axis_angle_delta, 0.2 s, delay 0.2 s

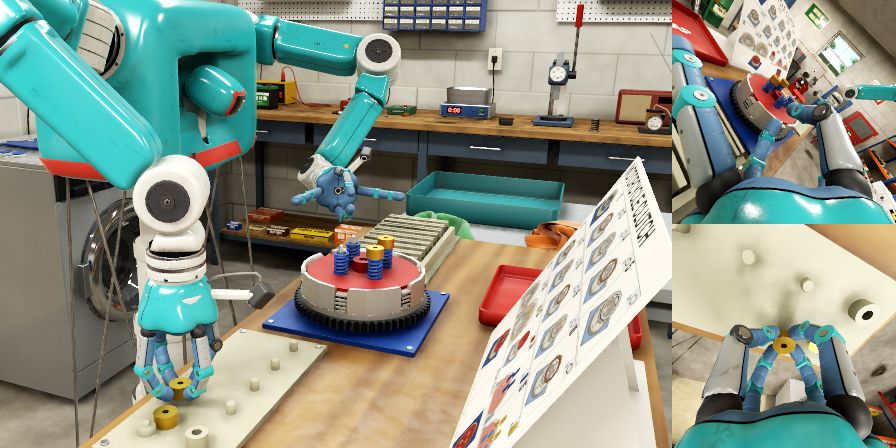R 330 -525 880, -1 0 -100, -46 -89 1, 19, tips 0 -16 123, 16 0 122, 0 17 123, -17 0 123. L 388 -44 979, 52 -85 1, 0 2 100, 12, tips 0 13 123, 96 0 109, 0 -13 123, -93 0 111. Base. Camera 657 -1074 1242, -26 92 -28, 96 28 2

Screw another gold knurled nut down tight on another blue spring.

right position: 0.3 0.7 7.9; rotation: 0.01 -0.04 1.00 10.2; gripper: 0.5; thumb: 0.0 0.9 -0.4; index: -0.9 0.0 -0.4; middle: 0.0 -1.1 -0.5; ring: 1.1 0.0 -0.5
left position: 0.0 0.0 0.0; gripper: 1.2; thumb: 0.0 0.0 0.0; index: 0.0 0.0 0.0; middle: 0.0 0.0 0.0; ring: -0.3 0.0 -0.3
base: 0.0 0.0 0.0
